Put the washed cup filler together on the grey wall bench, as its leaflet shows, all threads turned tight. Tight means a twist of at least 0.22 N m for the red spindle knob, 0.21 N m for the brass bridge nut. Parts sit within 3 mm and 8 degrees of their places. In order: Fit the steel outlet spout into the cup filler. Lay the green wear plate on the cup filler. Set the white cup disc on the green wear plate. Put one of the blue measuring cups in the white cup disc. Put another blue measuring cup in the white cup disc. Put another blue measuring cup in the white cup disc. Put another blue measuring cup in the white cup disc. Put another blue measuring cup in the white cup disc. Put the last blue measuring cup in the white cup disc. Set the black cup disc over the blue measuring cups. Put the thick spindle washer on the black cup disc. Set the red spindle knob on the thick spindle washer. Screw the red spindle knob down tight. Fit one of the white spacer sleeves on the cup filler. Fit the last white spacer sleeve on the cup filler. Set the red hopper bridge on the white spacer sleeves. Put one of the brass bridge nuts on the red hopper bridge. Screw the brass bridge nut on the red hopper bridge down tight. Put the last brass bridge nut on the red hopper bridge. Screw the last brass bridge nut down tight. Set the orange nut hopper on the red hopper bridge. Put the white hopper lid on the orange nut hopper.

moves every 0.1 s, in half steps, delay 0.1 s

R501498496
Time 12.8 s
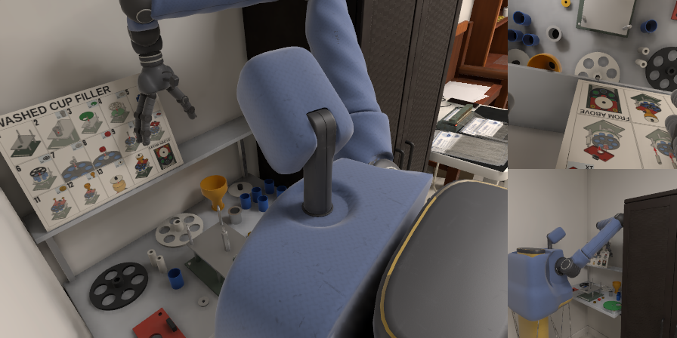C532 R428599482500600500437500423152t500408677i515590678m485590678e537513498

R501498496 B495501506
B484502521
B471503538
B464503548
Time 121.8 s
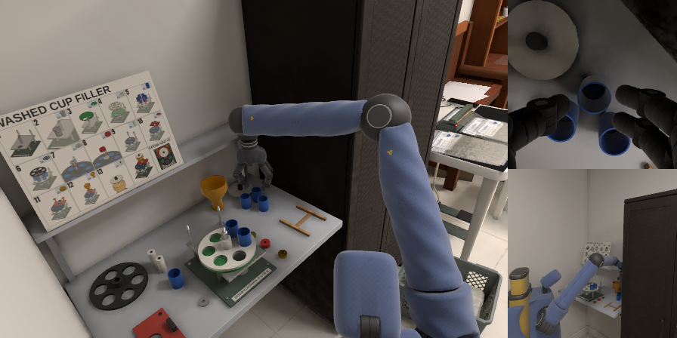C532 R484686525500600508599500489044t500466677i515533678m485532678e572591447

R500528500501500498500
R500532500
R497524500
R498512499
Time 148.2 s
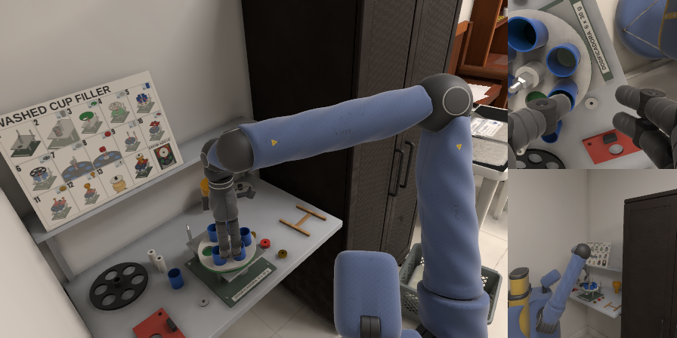C532 R469657418493600497528499404044t500466677i515532678m485533678e590573422

R500488497e502486494
R498472499e502470494
R498456496e501460498
R498450496e501458498
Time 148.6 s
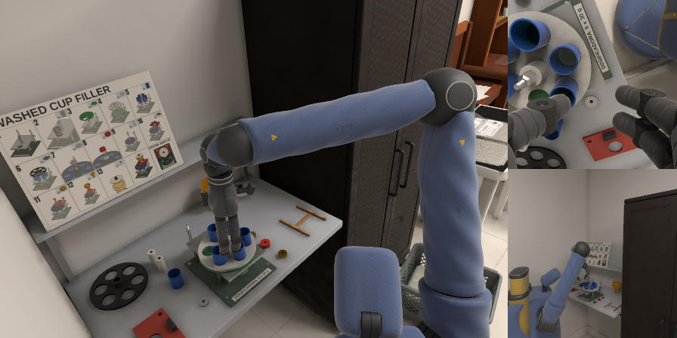C532 R469651418493600497527499404044t500466677i515532678m485533678e591567420

R498450499e501458498
R498458499e500460503
R498472496e500466510
Re500484510
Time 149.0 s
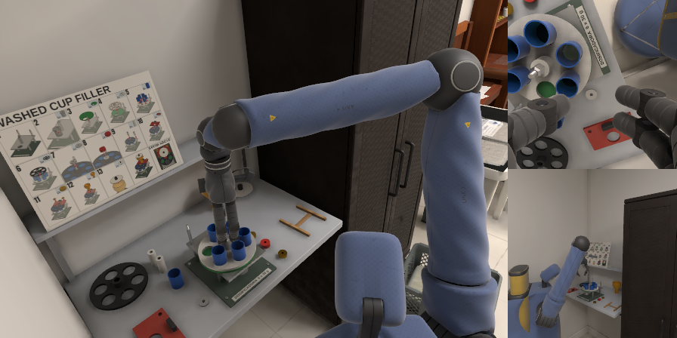C532 R469642418493600497528499404044t500466677i515532678m485533678e590558420

hold
R498500499
hold
hold
B500500502
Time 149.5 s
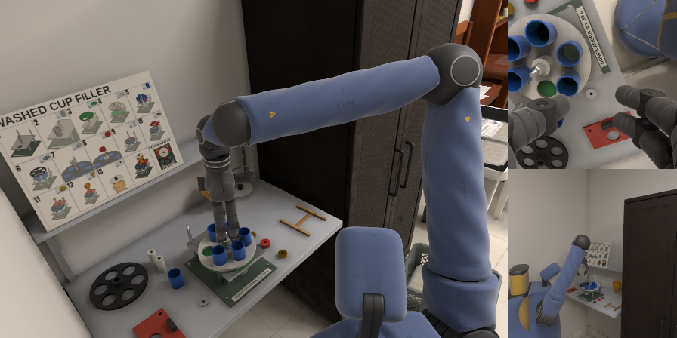C532 R469642418493600497528499404044t500466677i515532678m485533678e590558421

B500500511
B500500527
B500500543
B500500555
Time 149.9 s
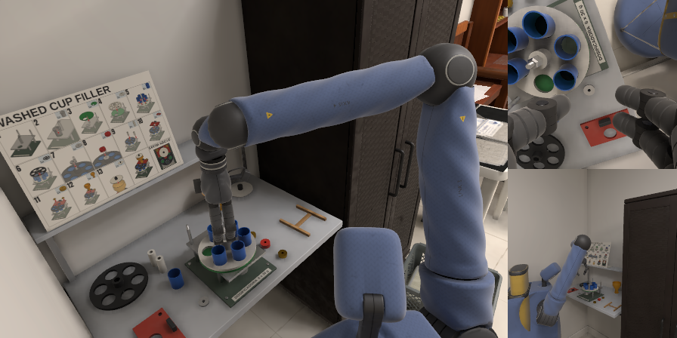C532 R464642414493600496533499406044t500466677i515532678m485533678e583558424

B500500562
B500500566
B500500566
B500500559
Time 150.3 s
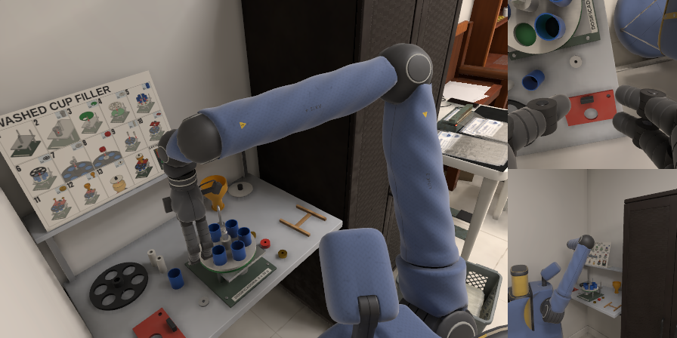C532 R448642398494600495550499414044t500466677i515532678m485533678e563558431

B500500549
B500500535
B500500518
hold
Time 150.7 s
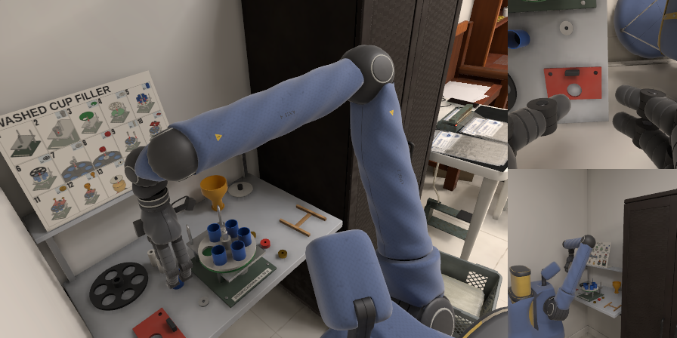C532 R440642385495600494561499421044t500466677i515532678m485533678e552558432

hold
hold
hold
R494502508501508498500
